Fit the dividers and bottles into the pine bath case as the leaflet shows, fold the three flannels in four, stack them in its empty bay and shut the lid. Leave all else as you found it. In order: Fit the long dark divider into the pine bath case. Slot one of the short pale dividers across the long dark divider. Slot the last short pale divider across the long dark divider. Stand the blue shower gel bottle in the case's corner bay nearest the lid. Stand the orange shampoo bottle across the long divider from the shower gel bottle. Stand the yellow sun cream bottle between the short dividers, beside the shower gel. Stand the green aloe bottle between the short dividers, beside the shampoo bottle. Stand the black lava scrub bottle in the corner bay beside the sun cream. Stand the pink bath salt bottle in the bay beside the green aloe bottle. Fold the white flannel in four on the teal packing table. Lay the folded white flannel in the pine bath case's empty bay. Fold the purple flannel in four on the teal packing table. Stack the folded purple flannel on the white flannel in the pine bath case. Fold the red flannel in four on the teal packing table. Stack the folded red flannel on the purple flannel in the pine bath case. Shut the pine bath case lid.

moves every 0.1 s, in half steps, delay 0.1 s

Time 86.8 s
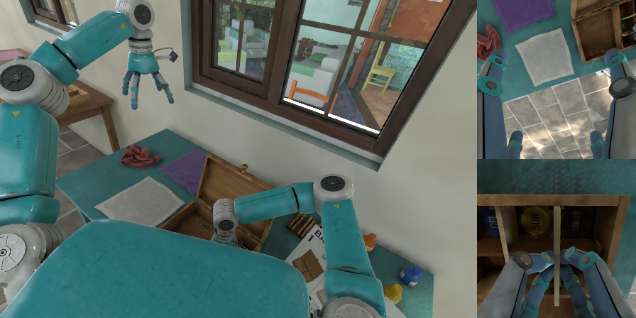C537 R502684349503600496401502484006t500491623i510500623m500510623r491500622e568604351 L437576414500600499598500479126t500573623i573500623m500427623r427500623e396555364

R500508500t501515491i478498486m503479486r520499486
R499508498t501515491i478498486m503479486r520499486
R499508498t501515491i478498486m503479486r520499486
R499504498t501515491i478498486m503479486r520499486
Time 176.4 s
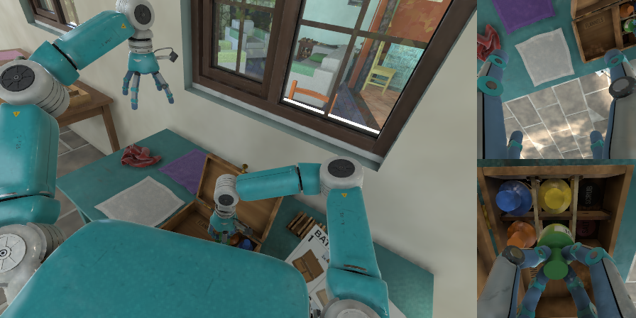C537 R500669360500600500401500486019t500482623i517500623m500515623r484500623e567590350 L437576414500600499598500479126t500573623i573500623m500427623r427500623e396556364

R497508499t499514493i480501489m495479488r516501492
R499508498t499514493i480501489m495479488r516501492
R499508498t499514493i480501489m495479488r517501492
R499508498t499514493i480501489m495479488r517501492
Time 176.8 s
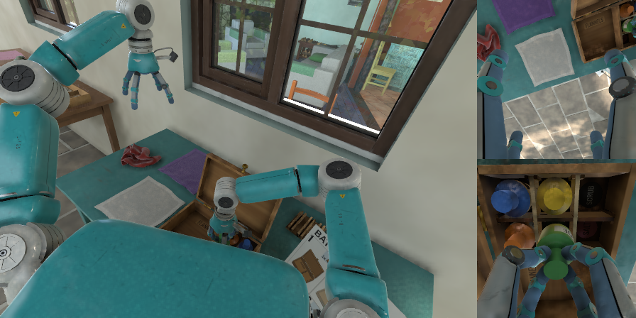C537 R500672360500600500401500486019t500482623i517500623m500515623r484500623e567591350 L437576414500600499598500479126t500573623i573500623m500427623r427500623e396556364

R499508498t499514493i480501489m495479488r517501492
R501508497t499514493i480501489m495479488r517501491
R501510497t499514493i480501489m495479488r517501491
R499510498t499514493i480501489m495479488r517501491
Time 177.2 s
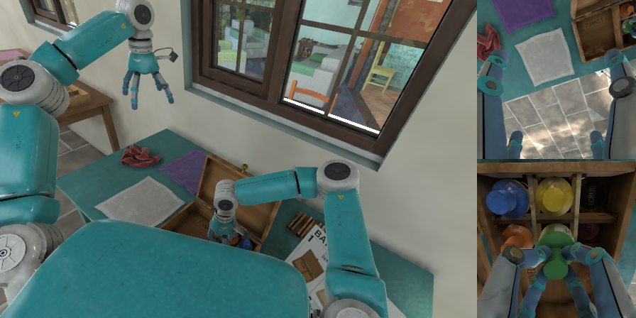C537 R500674360500600500401500486019t500482623i517500623m500515623r484500623e567593350 L437576414500600499598500479126t500573623i573500623m500427623r427500623e396556364

R499508498t499514493i480501489m495479488r517501491
R499506498t499514493i480501489m495479488r517501491
R499508498t499514493i480501489m495479488r517501491
R499508498t499514493i481501489m495479488r517501491
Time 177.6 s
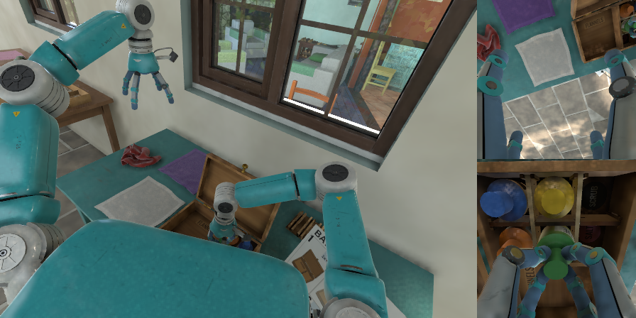C537 R500677360500600500401500486019t500482623i517500623m500515623r484500623e566594351 L437576414500600499598500479126t500573623i573500623m500427623r427500623e396556364

R499508498t499514493i481501489m495479488r517501491
R500508500t499514493i481501489m495479488r517501491
R499508498t499514493i481501489m495479488r517501491
R499508498t499514493i481501489m495479488r517501491
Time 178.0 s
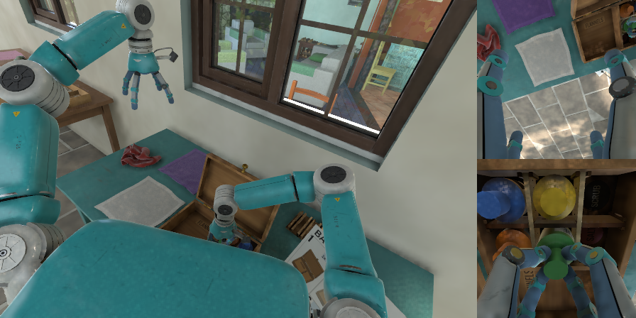C537 R500679360500600500401500486019t500482623i517500623m500515623r484500623e566596351 L437576414500600499598500479126t500573623i573500623m500427623r427500623e396556364

R499508498t499514493i481501489m494479488r517501491
R499508498t499514493i481501489m494479488r517501491e496502501
R499508498t499514493i481501489m494479487r517501491e496502501
R500508500t499514493i481501490m494479488r517501491e500502500
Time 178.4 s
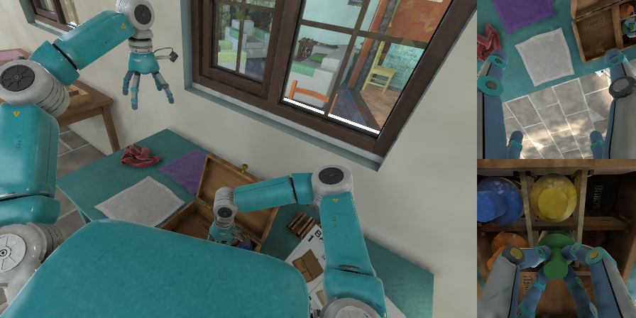C537 R500682360500600500401500486019t500482623i517500623m500515623r484500623e565597351 L437576414500600499598500479126t500573623i573500623m500427623r427500623e396555364

R499508498t499514493i481501490m494479488r517501491
R499508498t499514493i481501490m494479488r517501491
R499506498t499514493i481501490m494479488r517501491
R499496498t499514493i481501490m494479488r516501492
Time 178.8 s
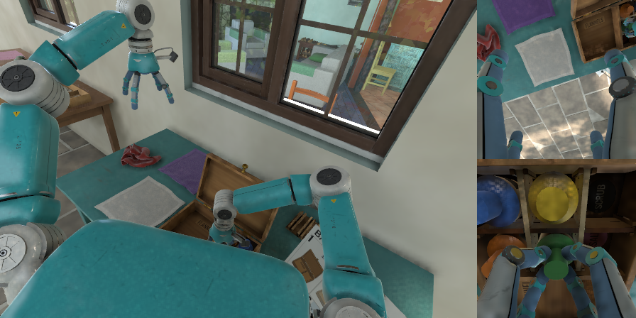C537 R500684360500600500401500486019t500482623i517500623m500515623r484500623e565598351 L437576414500600500598500479126t500573623i573500623m500427623r427500623e397556364

Rt499514493i481501489m494479487r515501492
Rt499514493i481501489m494479487r515501492
Rt499514493i481501490m494479488r516501492
Rt499514493i481501490m494479488r517501491
Rt499514493i481501490m494479488r517501491
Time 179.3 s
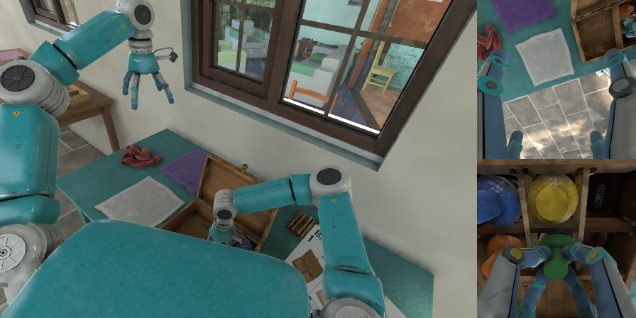C537 R500683360500600500401500486019t500482623i517500623m500515623r484500623e565598351 L437576414500600499598500479126t500573623i573500623m500427623r427500623e397556364

R502498499t499512494i484501491m496481490r514501493
Rt500505498i493501497m498492497r506501498
Rt500499500i501500500m500501500r499500500
Rt500498500i502500500m500502500r498500500
Rt500497500i503500500m500503500r497500500
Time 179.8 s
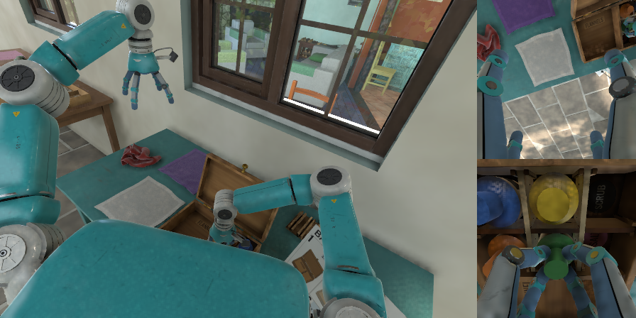C537 R500683360500600500401500486021t500481623i518500623m500516624r484500623e565598351 L437576414500600500598500479126t500573623i573500623m500427623r427500623e397556364

Rt500496500i503500500m500503500r496500500
Rt500491500i509500500m500511500r490500500
Rt500494500i508500500
Rt500496500i506500500
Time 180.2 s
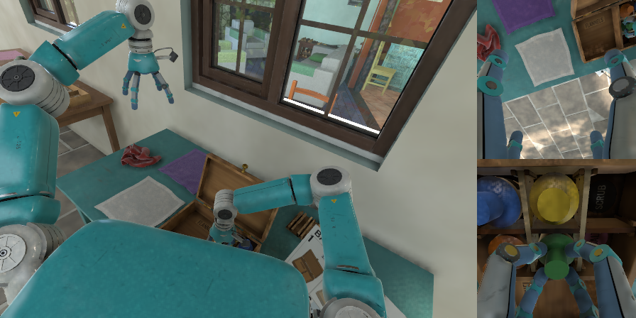C537 R500684360500600500401500486034t500475623i524500623m500522624r477500623e565598351 L437576414500600499598500479126t500573623i573500623m500427623r427500623e397556364

hold
hold
hold
R499490498t500494500i505500500m500505500r494500500
R499482498
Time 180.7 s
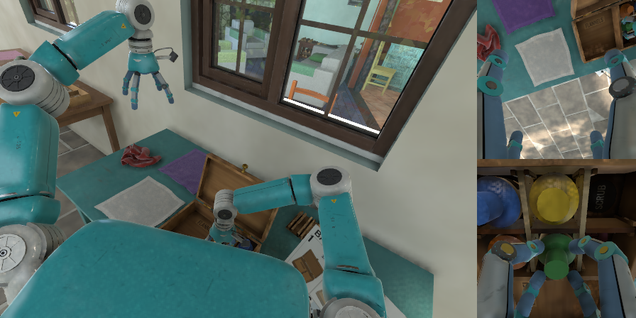C537 R500683360500600500401500486042t500473623i528500623m500528624r472500623e565598351 L437576414500600499598500479126t500573623i573500623m500427623r427500623e397556364

R499468498i505500500
R499452498r498500500
R501436497
R503422497
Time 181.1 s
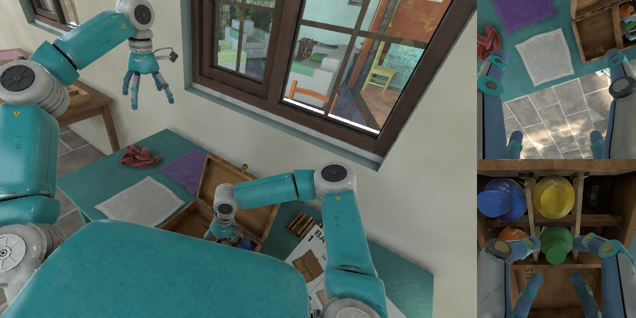C537 R500676360500600500401500486053t500467623i533500623m500533624r467500623e566595351 L437576414500600499598500479126t500573623i573500623m500427623r427500623e397556364

R503414497
R508408497e516442484
R509406497
R511406494
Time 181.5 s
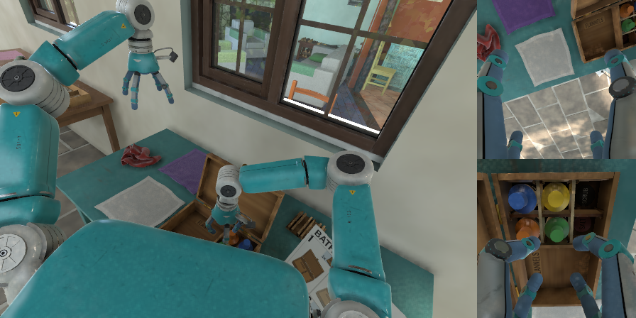C537 R501658360500600500401500486053t500467623i533500623m500533624r467500623e569584348 L437576414500600499598500479126t500573623i573500623m500427623r427500623e397556364

R511406494
R513408493
R515410495e517452475
R518414496
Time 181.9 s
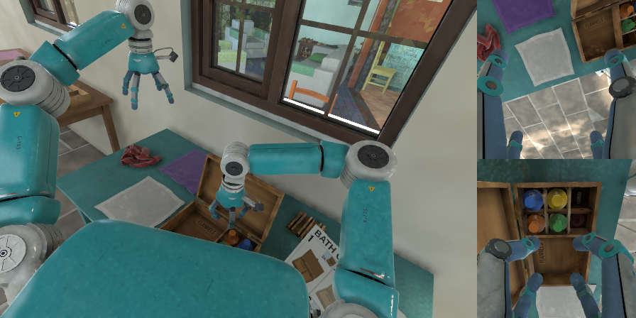C537 R504638359500600500401500486053t500467623i533500623m500533624r467500623e573574344 L437576414500600499598500479126t500573623i573500623m500427623r427500623e397556364

R528422495
R543436496
R560452496500498500500
R573464498
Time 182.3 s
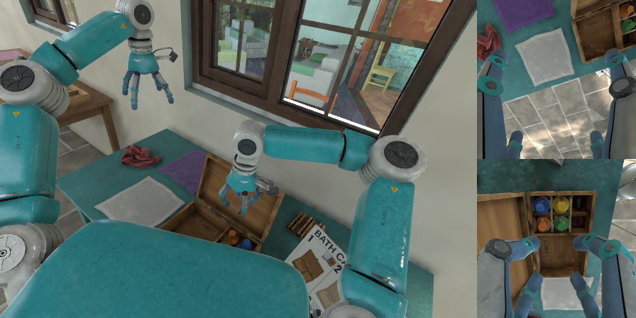C537 R511623358500600500401500486053t500467623i533500623m500533624r467500623e579566338 L437576414500600499598500479126t500573623i573500623m500427623r427500623e397556364

R582474499e567496455
R586478497
R588480497502500499500
R590482498
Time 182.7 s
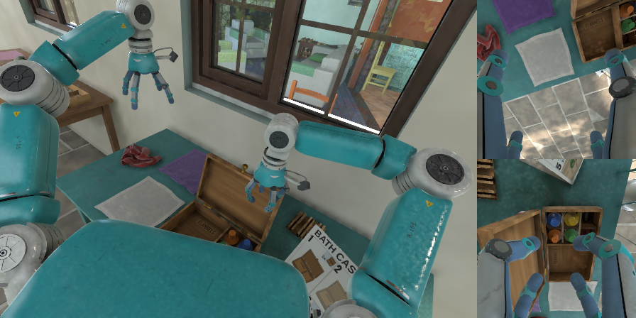C537 R529618358500600500401500485053t500467623i533500623m500533624r467500623e593565329 L437576414500600499598500479126t500573623i573500623m500427623r427500623e397556364

R590482498
R590482498
R589486499e546506444
R589490500
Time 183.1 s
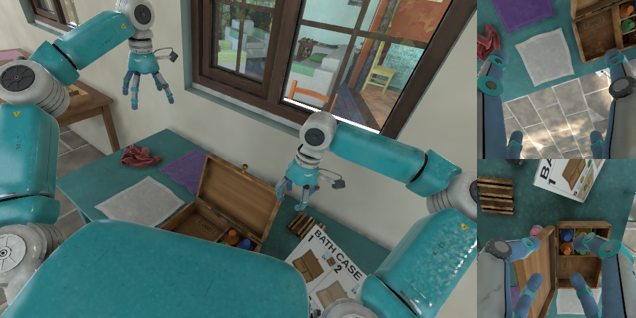C537 R548615358499600500401499485053t500467623i533500623m500533624r467500623e606568317 L437576414500600499598500479126t500573623i573500623m500427623r427500623e397556364

R590498502
R588508503
R587516506
R587520506
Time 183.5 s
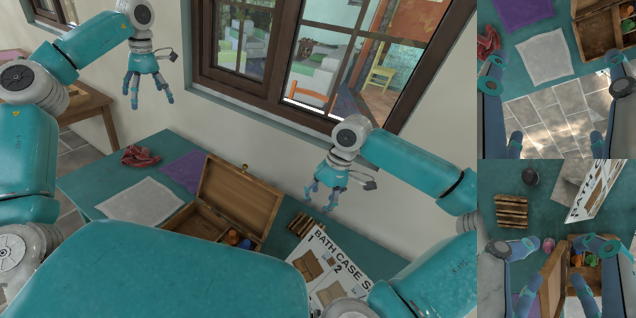C537 R568615359499600500401499485053t500467623i533500623m500533624r467500623e614571306 L437576414500600499598500479126t500573623i573500623m500427623r427500623e396555364

R587524506
R585526506
R582528505e514512468
R575532503
